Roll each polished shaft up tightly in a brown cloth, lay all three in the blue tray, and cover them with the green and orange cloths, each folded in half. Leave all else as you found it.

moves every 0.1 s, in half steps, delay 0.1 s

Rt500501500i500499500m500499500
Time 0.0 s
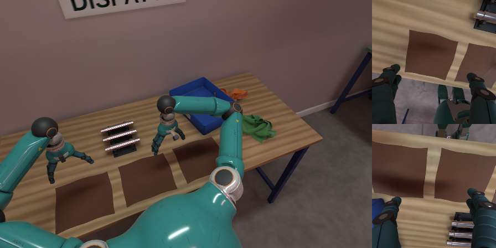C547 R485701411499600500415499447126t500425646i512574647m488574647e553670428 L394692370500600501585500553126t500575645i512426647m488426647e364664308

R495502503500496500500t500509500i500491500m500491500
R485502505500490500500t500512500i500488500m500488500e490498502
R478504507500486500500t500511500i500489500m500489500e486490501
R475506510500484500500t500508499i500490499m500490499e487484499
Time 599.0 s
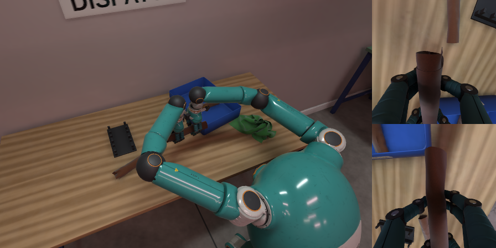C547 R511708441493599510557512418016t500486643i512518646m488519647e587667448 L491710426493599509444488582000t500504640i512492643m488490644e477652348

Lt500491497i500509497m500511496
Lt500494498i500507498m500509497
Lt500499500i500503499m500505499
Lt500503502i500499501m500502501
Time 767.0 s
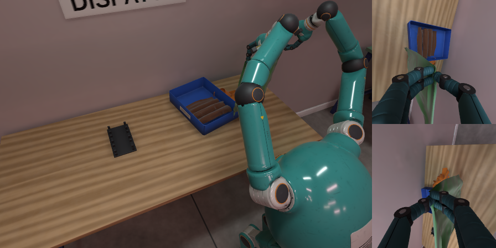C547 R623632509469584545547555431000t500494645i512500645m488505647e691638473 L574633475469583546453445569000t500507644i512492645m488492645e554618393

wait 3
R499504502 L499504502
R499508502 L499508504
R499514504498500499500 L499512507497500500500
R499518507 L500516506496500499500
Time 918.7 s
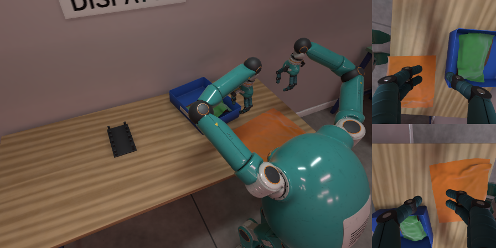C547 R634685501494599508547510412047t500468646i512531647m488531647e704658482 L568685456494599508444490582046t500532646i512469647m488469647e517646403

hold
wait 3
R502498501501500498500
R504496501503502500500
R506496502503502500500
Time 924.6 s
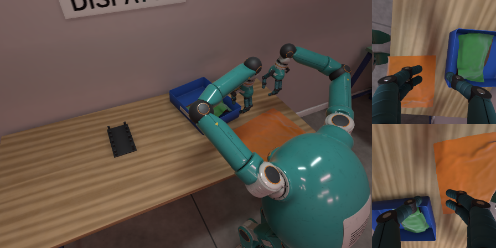C547 R616694502486599502549508413047t500468646i512531647m488531647e694659492 L568686456494599508444490582046t500532646i512469647m488469647e517646403

R484490491507494495500e483476498
R487492491505494497500e483478498
R490492494505496497500e487478497
R490492496504498495500e488476495
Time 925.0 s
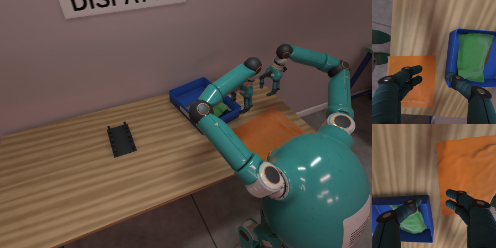C547 R613692500490599505553510416047t500468646i512531647m488531647e690654491 L568685456494599508444490582046t500532646i512469647m488469647e517646402

R493494496504498495500e487482497
R493492496504496498500e491488498
R495496496504498498500e494490498
R497496497504498498500e493486496
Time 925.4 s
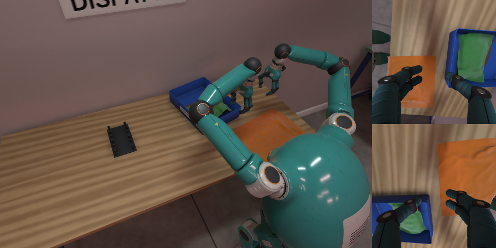C547 R612691499492599508554511417047t500468646i512531647m488531647e688652491 L568685456494599508444490582046t500532646i512469647m488469647e517646402

R497498497e494490498
R497496500501500498500e496494499
Re496496499
R500500500
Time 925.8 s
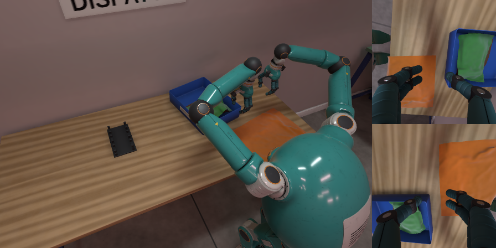C547 R611690499493599510555512417047t500468646i512531647m488531647e687649490 L568685456494599508444490582046t500532646i512469647m488469647e517646402

hold
hold
hold
R493504499 L497504503
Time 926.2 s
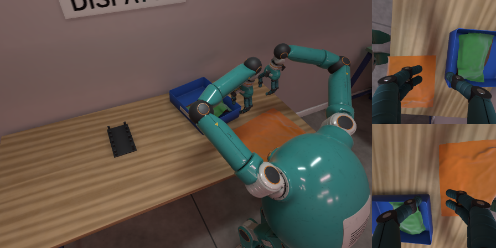C547 R611690499493599510555512417047t500468646i512531647m488531647e687649490 L568685456494599508444490582046t500532646i512469647m488469647e517646402

R487508497 L493510505
R478512494 L488516508
R471516490 L482522511
R462522488500498500500 L480526514
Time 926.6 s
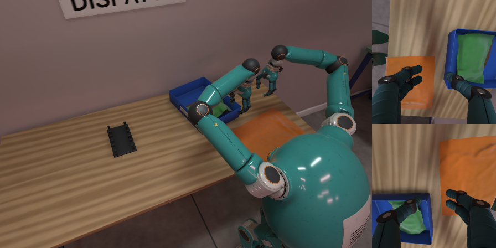C547 R606692498494599510555512417047t500468646i512531647m488531647e683650491 L566689458494599508444490582046t500532646i512469647m488469647e516648403

R458526487 L478530516
R454528486 L476534519502500501500
R452528485 L473536519
R449530485e454502504 L472538520
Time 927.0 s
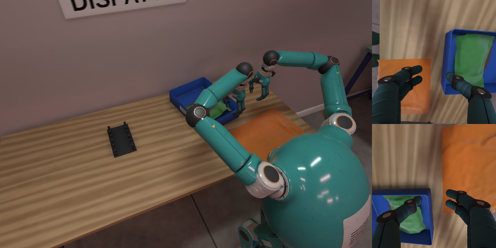C547 R597698495494599510556512418047t500468646i512531647m488531647e674652493 L560696462494599509444489582046t500532646i512469647m488469647e514652403

R448532483 L472538520
R448530483 L472538520
R449530485 L472538520502500501500
R452528485 L474534517
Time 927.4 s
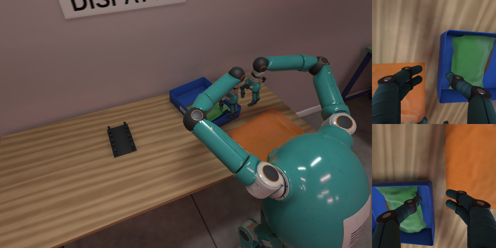C547 R585705491494599510556512418047t500468646i512531647m488531647e663653494 L554704466494599509444489582046t500532646i512469647m488469647e512657403

R457526486 L478530516
R462522488 L480528514
R468518491 L484524512
R477514493 L488518511
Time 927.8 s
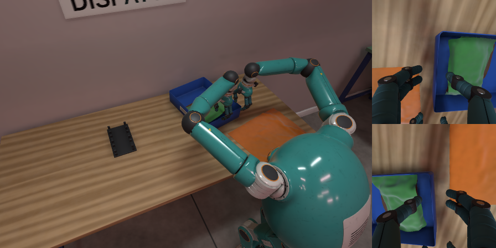C547 R577710488494599510556511418047t500468646i512531647m488531647e654656494 L550710470494599509444489582046t500532646i512469647m488469647e511661403

R484508497 L492512506
R493504499
L499500502502500501500
hold
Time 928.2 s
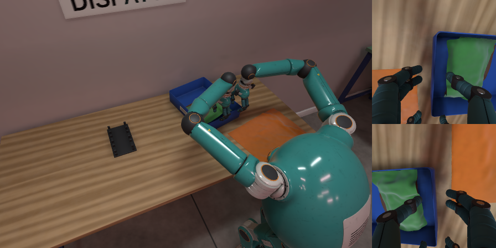C547 R575711488494599510556512418047t500468646i512531647m488531647e652656493 L549712470493599509444488582046t500532646i512469647m488469647e510662403

hold
R499500502500506503500e500494500 L498498499
R496500502500512503500e500494500 L494496498
R497500503500514503500 L489494498
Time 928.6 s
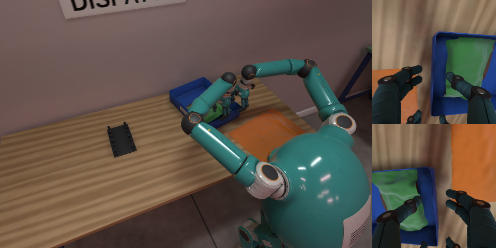C547 R574711488493599510552513415047t500468646i512531647m488531647e652656493 L548711470493599510445488582046t500532646i512469647m488469647e510661402

R496502505500516503500 L483494498498500499500
R495500506500520506500 L479492497
R493500508500522506500 L476490497
R493500508500524506500 L473488497
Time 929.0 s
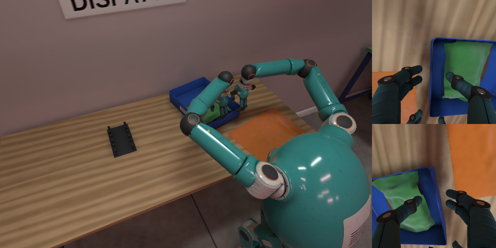C547 R573711489491599511541514410047t500468646i512531647m488531647e652656493 L544710470493599509444489582046t500532646i512469647m488469647e509661401

R493500508500526506500 L473488497498500499500
R493500508500528506500e498494499 L474488496
R493500508502530507500e501492496 L474488496
R492498509501530508500e500492497 L479490497
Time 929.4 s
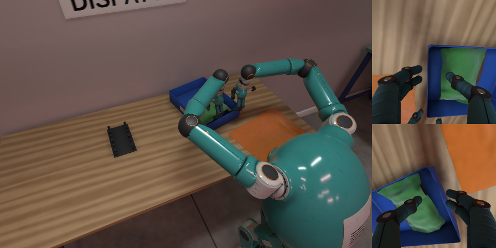C547 R572711491489599513521515403047t500468646i512531647m488531647e652655493 L539707469494599509444489582046t500532646i512469647m488469647e508661399

R492500509499532507500 L481494497
R492498509501532508500 L487492499
R492502509501532508500 L492496501
R492500509501534508500 L496498499498500499500
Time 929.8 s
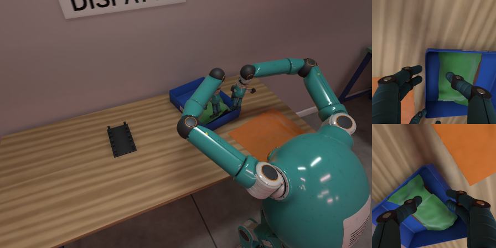C547 R570711493487598517493516402047t500468646i512531647m488531647e652655493 L535706469494599509444489582046t500532646i512469647m488469647e506660397

R491500511502534507500
R491500511501534508500 L500500500
R491502511501534508500
R492502509498532509500
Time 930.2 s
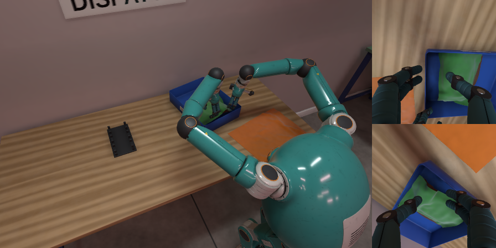C547 R568711496486597521467515407047t500468646i512531647m488531647e650655492 L535705469495600508444490582046t500532646i512469647m488469647e506660397

R492504509498532509500
R492508509499532510500e498498499
R492512509499530510500e498498499
R492514509499528510500
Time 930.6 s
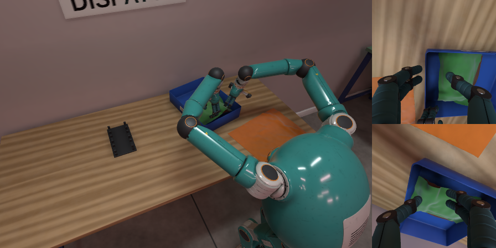C547 R566713498484596523445510417047t500468646i512531647m488531647e650655492 L535705469495600508444490583046t500532646i512469647m488469647e506660397

R492518509499528510500
R492516509499528510500
R493518508498526509500
R493520508498524509500
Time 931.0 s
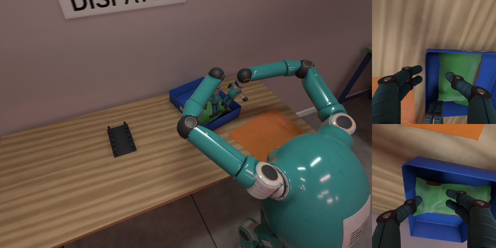C547 R564716499483595525430506429047t500468646i512531647m488531647e649656493 L535705469495600508444490583046t500532646i512469647m488469647e506660397

R493520508499522507500
R495522506499518504500
R496526507499514504500
R498532506499510504500
